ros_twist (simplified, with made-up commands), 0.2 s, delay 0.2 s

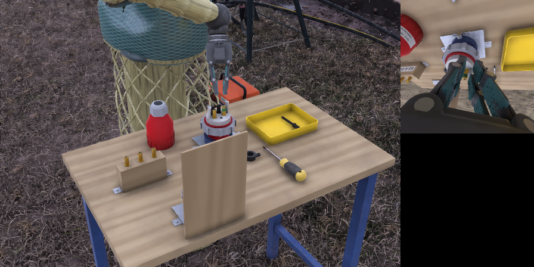R 562 -122 159, 41 -23 -88, 53 85 2, 16. Base. Camera 1723 -943 913, -71 45 -54, 55 84 -2

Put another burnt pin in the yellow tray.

twist: {linear: {x: -0.003, y: -0.001, z: 0.000}, angular: {x: -0.02, y: -0.02, z: 0.01}}
gripper: {position: 0.016}
cmd_vel: {linear: {x: 0.000, y: 0.000}, angular: {z: 0.00}}
